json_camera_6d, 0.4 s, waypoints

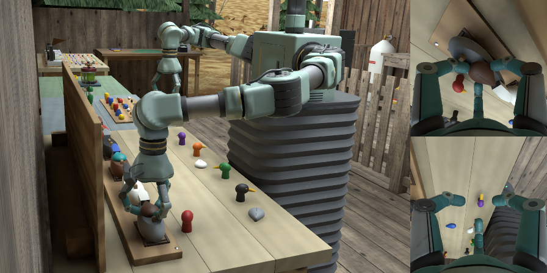R -144 -168 1704, -3 96 28, 100 2 6, 54, tips 0 -34 135, 30 17 136, -30 18 137. L -123 176 968, -6 96 27, -99 -3 -11, 42, tips 0 31 134, 23 -13 132, -25 -15 132. Base. Camera 507, 4 -96 -28
{"right": {"position": [-0.144, -0.168, 1.704], "rotation": [-0.049, -0.277, 0.960, 0.998, 0.016, 0.056], "gripper": 0.054, "thumb": [0.000, -0.034, 0.135], "index": [0.030, 0.017, 0.136], "middle": [-0.030, 0.018, 0.137]}, "left": {"position": [-0.123, 0.176, 0.968], "rotation": [0.097, 0.275, -0.957, -0.994, -0.028, -0.108], "gripper": 0.042, "thumb": [0.000, 0.031, 0.134], "index": [0.023, -0.013, 0.132], "middle": [-0.025, -0.015, 0.132]}, "base": [0.000, 0.000, 0.000]}

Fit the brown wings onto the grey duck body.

{"right": {"position": [-0.143, -0.168, 1.704], "rotation": [-0.049, -0.277, 0.960, 0.998, 0.016, 0.056], "gripper": 0.054, "thumb": [0.000, -0.035, 0.135], "index": [0.030, 0.018, 0.136], "middle": [-0.031, 0.018, 0.137]}, "left": {"position": [-0.122, 0.152, 0.961], "rotation": [0.093, 0.275, -0.957, -0.994, -0.025, -0.103], "gripper": 0.043, "thumb": [0.000, 0.032, 0.135], "index": [0.026, -0.015, 0.134], "middle": [-0.027, -0.016, 0.134]}, "base": [-0.001, 0.000, 0.000]}
